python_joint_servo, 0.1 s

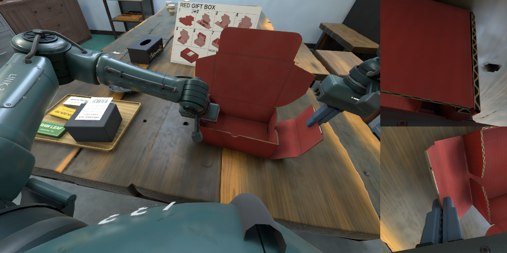R joints 91 47 -82 94 -81 90 -132, 493 -199 109, 1 21 -98, 1 98 21, 2. L joints 95 35 -107 114 54 -72 89, 500 109 25, 54 0 -84, 0 100 0, 9. Torso joints 244. Base. Head 18 47. Camera 102 25 412, 65 22 -73, 31 -95 0
right.servo_j([1.588, 0.824, -1.432, 1.637, -1.415, 1.564, -2.307])
right.gripper.move(0.002)
left.servo_j([1.652, 0.611, -1.866, 1.993, 0.943, -1.250, 1.550])
left.gripper.move(0.009)
torso.move(0.244)
base.move(0.000, 0.000, 0.000)
head.move(0.319, 0.816)

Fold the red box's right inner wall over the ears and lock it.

right.servo_j([1.640, 0.719, -1.443, 1.604, -1.427, 1.630, -2.229])
right.gripper.move(0.000)
left.servo_j([1.614, 0.598, -1.901, 1.987, 0.845, -1.240, 1.605])
left.gripper.move(0.008)
torso.move(0.242)
